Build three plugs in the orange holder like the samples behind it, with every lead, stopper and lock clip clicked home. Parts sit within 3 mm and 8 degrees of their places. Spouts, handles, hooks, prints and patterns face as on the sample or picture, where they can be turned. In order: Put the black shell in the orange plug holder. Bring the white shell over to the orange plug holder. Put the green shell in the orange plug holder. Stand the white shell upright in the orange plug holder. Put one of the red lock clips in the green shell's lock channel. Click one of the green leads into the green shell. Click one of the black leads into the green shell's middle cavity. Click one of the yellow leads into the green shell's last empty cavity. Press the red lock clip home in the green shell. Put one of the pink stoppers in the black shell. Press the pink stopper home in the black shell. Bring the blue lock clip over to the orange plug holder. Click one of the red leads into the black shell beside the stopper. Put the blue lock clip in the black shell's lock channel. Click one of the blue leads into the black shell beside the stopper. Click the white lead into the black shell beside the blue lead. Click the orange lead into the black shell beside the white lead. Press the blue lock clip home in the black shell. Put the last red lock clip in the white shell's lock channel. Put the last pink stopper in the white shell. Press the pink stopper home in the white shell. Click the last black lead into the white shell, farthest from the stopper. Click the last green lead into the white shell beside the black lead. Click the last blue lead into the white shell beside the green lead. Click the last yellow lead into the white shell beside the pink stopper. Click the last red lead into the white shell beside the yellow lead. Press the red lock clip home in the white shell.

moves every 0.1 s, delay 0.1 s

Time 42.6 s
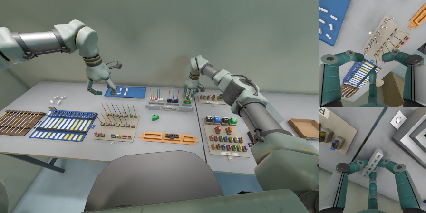C548 R551633397500600503400500498024t500478648i515510647m483510647e573568328 L435590355499600500587500451045t500531633i526485633m474485633e392526299

Rt500512495i491493494m514492494
Rt500517493i485490490m520489490
Rt500516493i484490490m518488490
Ri484490490
Rt500515493m516488490
hold
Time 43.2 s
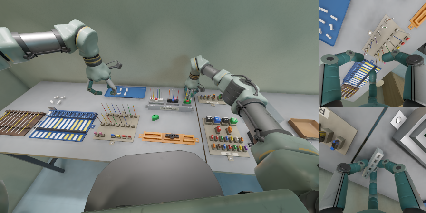C548 R551633397500600503400500498020t500480647i514509646m486509646e573568327 L435590355499600500587500451045t500531633i526485633m474485633e392526299

hold
R500491498
R500482498
R500465498
R500452496
R499441495
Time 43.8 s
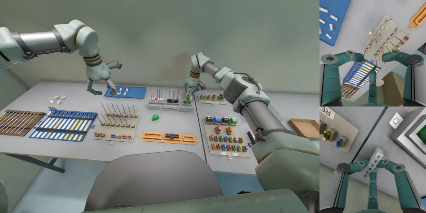C548 R551628397500600503400500498020t500480647i514509646m486509646e574565328 L435590355499600500587500451045t500531633i526485633m474485633e392526298

R497438492500498499500
R493438489500495499500
R489440484500493500500m515488491
R485443479500490500500
R481447473499487500500
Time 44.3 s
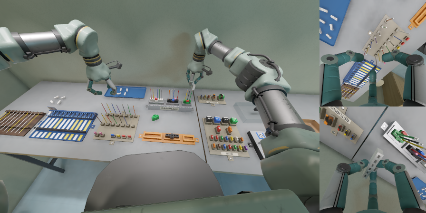C548 R549601394500600504400501493020t500480647i514509646m486509646e579549327 L435590355499600500587500451045t500531633i526485633m474485633e392526299

R475454467499483499500e502478497
R472464463499481499500e502482497
R470478461499479499500e502491498
R470490461499479500500e502496499
R469503460499478500500
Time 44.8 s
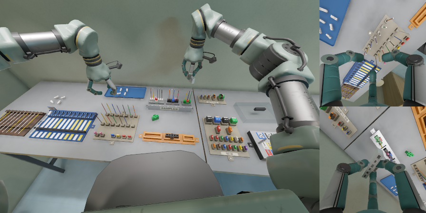C548 R536582378501600504407502464020t500480647i514509646m486509646e583538325 L435590355500600500587500451045t500531633i526485633m474485633e392526299

R470513460499479500500
R470520460499479500500
R469524460499479500500
R469526460499478500500i486489491m515487491
R469527460499478500500
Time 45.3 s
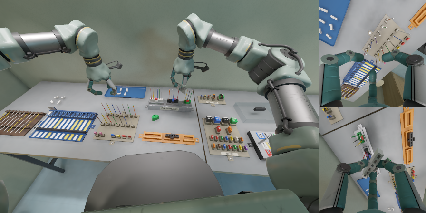C548 R522590360500600503424502435020t500480647i514509646m486509646e583545326 L435590355499600500587500451045t500531633i526485633m474485633e392526299

R469527460499479500500
R469527460499479500500
R470527461499479500500
R470527461499479500500
R470527460499479500500
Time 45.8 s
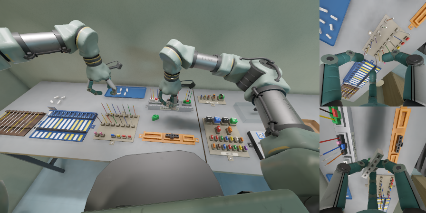C548 R509601344500600502448502415020t500480647i514509646m486509646e577552328 L435590355500600500587500451045t500531633i526485633m474485633e392526299

R469527460499478500500
R469527460499478500500
R470527462499479500500
R475528467500483500500
R481528474500487500500
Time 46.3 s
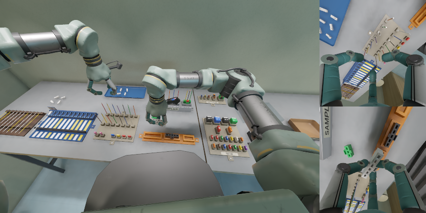C548 R495614326500600500480501402020t500480647i514509646m486509646e565560330 L435590355500600500587500451045t500531633i526485633m474485633e392526299

R489524484500492501500
R496517492
R500509498500499500500
hold
R501500499500500500500
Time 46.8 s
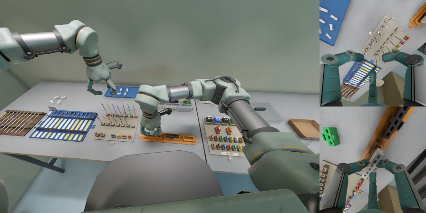C548 R490625319500600500492500400020t500480647i514509646m486509646e559567330 L435590355500600500587500451045t500531633i526485633m474485633e392526299

hold
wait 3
R502498501
hold
Rt500516492i487488491m514486490
R501499499
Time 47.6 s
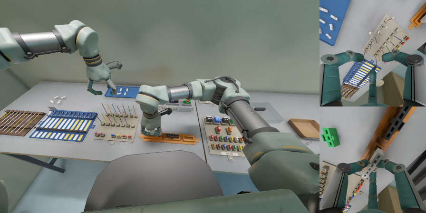C548 R490625320500600500492500400020t500480647i514509646m486509646e559567330 L435590355500600500587500451045t500531633i526485633m474485633e392526299

hold
hold
R501502499501500503500
R501506498502500505500e510514497
R502508498503500506500e511516496
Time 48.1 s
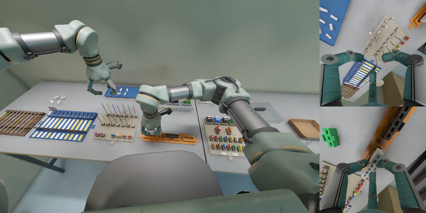C548 R490625320499600501492500400020t500479647i514508646m486508646e560568330 L435590355500600500587500451045t500531633i526485633m474485633e392526299

R502509498502500505500m514488492e509515496
R501508499e506511497
R501509499
R500509499
R501509499501500500500
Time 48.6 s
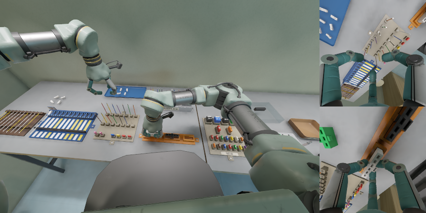C548 R490629320493600503492502400020t500479647i514508646m485508647e563573328 L435590355500600500587500451045t500531633i526485633m474485633e392526299

R501506499
Ri488489492m514487491
R501501499
hold
hold
L500499499500497500500
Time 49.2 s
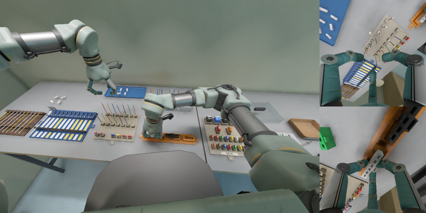C548 R490631320493600504492503400019t500480647i514508646m486508646e563575328 L435590355500600500587500451045t500531633i526485633m474485633e392526299

R501500499t500513494i491492494m511490493 L499499499500494500500
Rt500504498i497497498m504497498 L497498499500488500500
R501499499t500499500i501500500m499500500 L495498500500484500500
R501492499t500498500i502501500m498501500 L493498500500480500500
R501484501500501500500t500499500i501500500m499500500 L493499500500479500500
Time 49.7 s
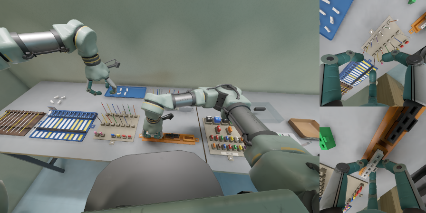C548 R490631320493600504492503400022t500478647i515509646m484509647e563575328 L433590355500600500594500466045t500531633i526485633m474485633e391526299

R501474509499505500500t500499500i501500500m499500500 L493499499500478500500
R502470519499510499500t500494500i506503500m493504500 L494498499500478500500
R503471530498516498500t500493499i509505500m491505499 L493498499501478500500
R503474538498519498500t500495499 L493498499501479500500
R503476542498521498500t500500499i504502501m497502500 L493499499500479500500
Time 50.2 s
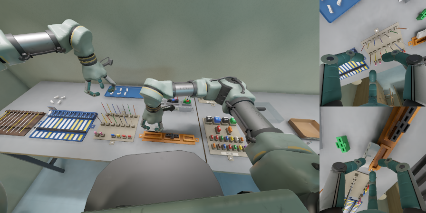C548 R491621328495600503478501402037t500471647i521512646m478513646e563568330 L430590355500600500600500500045t500531633i526485633m474485633e389527297

R503478543498522498500t500502500 L494499499500479500500
R503483541498521498500 L494498500500478500500e498507501
R503491537499519498500 L494498499500479500500
R503505529500515498500 L494498499500481500500
R503518520500511498500 L495499499500483500500
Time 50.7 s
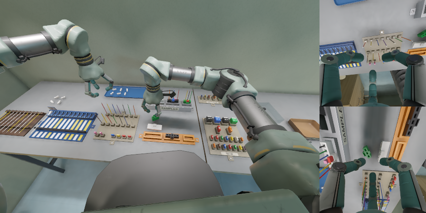C548 R492614346499600500448500415039t500473646i524513647m476514647e561561331 L426590355500600500594500533045t500531633i526485633m474485633e387529296

R502523510500506499500 L497498499500487500500
R502518504 L498499499500492500500
R501510500
L501498499500499500500
hold
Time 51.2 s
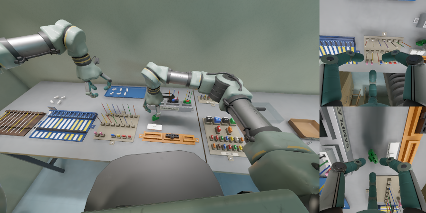C548 R492622351500600500442500419039t500473646i524513647m476514647e560565330 L425590355501600500588500547045t500531633i526485633m474485633e386530295

hold
R501499499 L501499499
R501500499
R501507499
R502516499
R502524499
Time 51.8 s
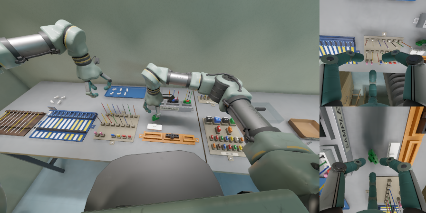C548 R492623351500600500442500419039t500473646i524513647m476514647e560566330 L425590355501600500588500547045t500531633i526485633m474485633e386530296

R502526500
R501522500
R500514499
R501506498
R501502499
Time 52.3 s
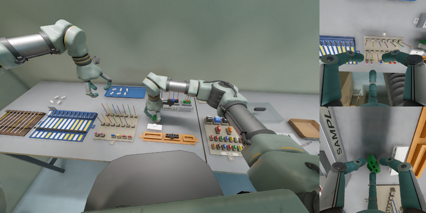C548 R492633351500600500442500419039t500473646i524513647m476514647e559572329 L425590355501600500588500547045t500531633i526485633m474485633e386530296

hold
Rt500504500i496498500m504498500
R501498499t500505500i495497500
Rm504498500
Rt500505500i495497500m504498500
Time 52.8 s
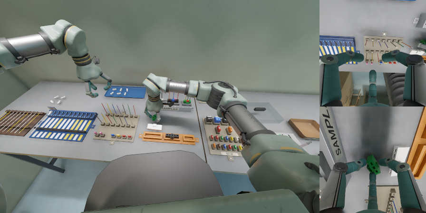C548 R492634351500600500442500419032t500476646i520512647m479512647e559573329 L425590355501600500588500547045t500531633i526485633m474485633e386530296

Rt500505500i495497500m504498500
Rt500505500i495497500m504497500
Rt500499500i499500499m505497500
Rt500499500i500500499m505497500
Rm506498500
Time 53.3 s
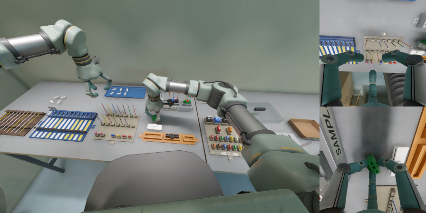C548 R492634351500600500442500419025t500479647i519511647m483509647e559573329 L425590355501600500588500547045t500531633i526485633m474485633e386530296

Rm506497499
Rm504499499
Rt500506498i491496497m508496496
Rt500511495i484492492m514493492
Rt500515493i479489489m519490488
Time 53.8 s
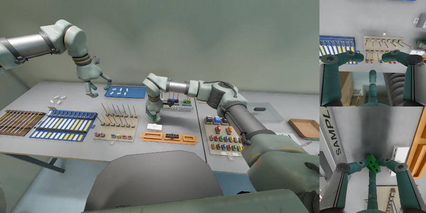C548 R492634351500600500442500419022t500480647i519510647m486507647e559573329 L425590355501600500588500547045t500531633i526485633m474485633e386530296

Rt500509496i486492493m513493493
Rm513494493
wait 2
R501491499
R501483499
R504476497500495500500
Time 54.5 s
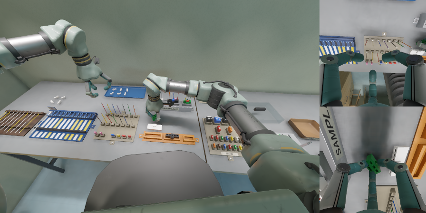C548 R492633351500600500442500419020t500481646i518510647m487506646e559573329 L425590355501600500588500547045t500531633i526485633m474485633e386530296

R507476494500490500500
R511480491500484500500
R513486489500481500500
R514491489500479500500e514495499
R514494489499478500500
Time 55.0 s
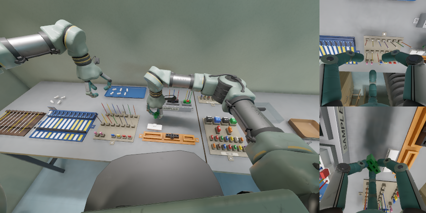C548 R495624348500600500457500410020t500481646i518510647m487506646e563566330 L425590355501600500588500547045t500531633i526485633m474485633e386530296

R515496489499478500500
R515497489500478500500
R515498489500478500500
R514498488500478500500
R514498488500478500500
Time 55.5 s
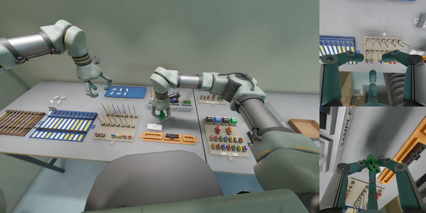C548 R502623344500600500490500400020t500481646i518510647m487506646e570563329 L425590355501600500588500547045t500531633i526485633m474485633e386530296

R514498488500477500500
R515497489500478500500
R514497489500478500500
R514498489500478500500
R514498488500478500500
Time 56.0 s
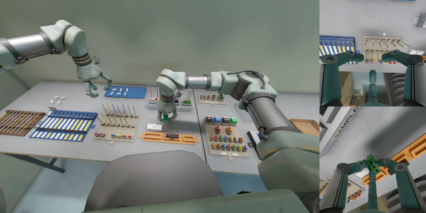C548 R508622339500600500526500403020t500481646i518510647m487506646e577560328 L425590355501600500588500547045t500531633i526485633m474485633e386530296

R514498489500478500500
R515497489500478500500
R514498489500478500500i485493493m513495493
R514497488500478500500
R514498488500478500500
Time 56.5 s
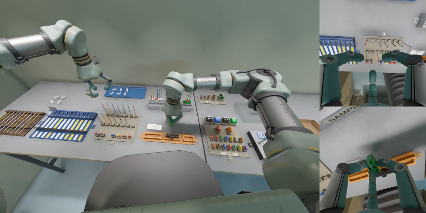C548 R514622334500600501558501418020t500481646i518510647m487506646e584557326 L425590355501600500588500547045t500531633i526485633m474485633e386530296

R514497489500478500500
R514498489500478500500
R515498489500478499500
R514498488500478500500
R514497489500478500500
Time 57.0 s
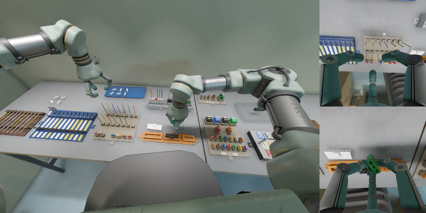C548 R520621329500600501582500443020t500481646i518510647m487507646e590554324 L425590356501600500588500547045t500531633i526485633m474485633e386530296

R514498489500478500500
R514497489500478500500
R514498488500478499500
R514498488500478499500
R513498488500478500500
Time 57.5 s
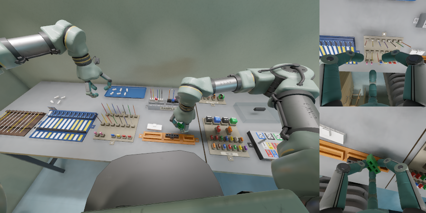C548 R527621325500600501597500476020t500481646i518510647m487507646e596551321 L425590356501600500588500547045t500531633i526485633m474485633e386530296

R514497489500478500500
R514497489500478500500
R514498489500478500500
R514499489500478500500
R513500489500478499500
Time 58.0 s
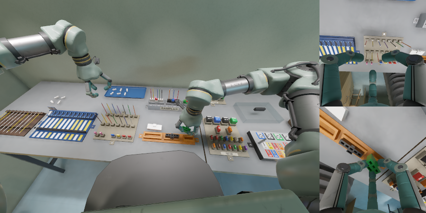C548 R533620320500600501599500511020t500481646i518510647m487507646e602547317 L425590356501600500588500547045t500531633i526485633m474485633e386530296

R512504490500481499500
R509507492500484500500
R507511494500490500500
R504512496500494500500
hold
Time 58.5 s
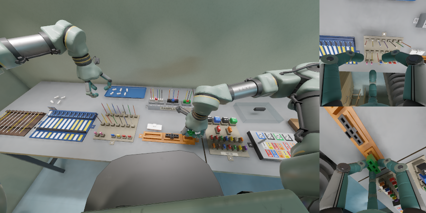C548 R538623316500600501592499538020t500481646i518510647m487507646e606547315 L425590356501600500588500547045t500531633i526485633m474485633e386530296

R500503498
R500500499
hold
hold
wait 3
R499499499
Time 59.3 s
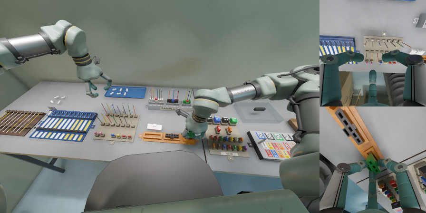C548 R538625316500600501592499540020t500481646i518510647m487507646e606549315 L425590356501600500588500547045t500531633i526485633m474485633e386530296

hold
hold
hold
R500503499
R500507499m513496494
R500509499
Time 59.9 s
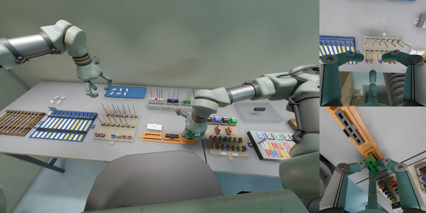C548 R538627316500600501592499540020t500481646i518510647m487507646e605550315 L425590356501600500588500547045t500531633i526485633m474485633e386530296

R500508499
R500508498
R500508498
R500508499
R500507499
